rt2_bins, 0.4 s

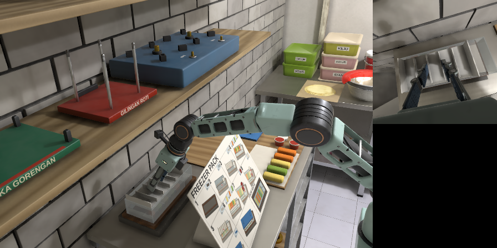R 738 131 123, 49 -1 -87, 1 -100 2, 43. Base. Camera 169 881 825, 45 -77 -46, -87 -48 -5

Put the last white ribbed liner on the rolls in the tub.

0 128 127 119 128 128 128 194 128 128 128
